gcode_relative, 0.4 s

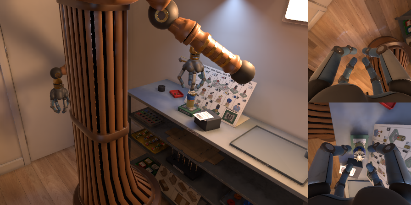R 494 -110 988, 0 0 -100, 75 -67 0, 74, tips 0 -47 179, 47 0 179, 0 46 179, -46 0 179. L -115 558 702, 0 0 -100, 99 17 0, 30, tips 0 25 179, 24 0 179, 0 -25 179, -25 0 179. Base. Camera -653 -1022 1589, 60 66 -45, 76 -65 5

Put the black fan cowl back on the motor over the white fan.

T1 G91 G1 X0.9 Y82.5 Z3.6 A0.0 B0.1 C-1.7 S78.5
T2 G91 G1 X0.2 Y0.4 Z-0.2 A0.0 B0.0 C0.0 S30.3
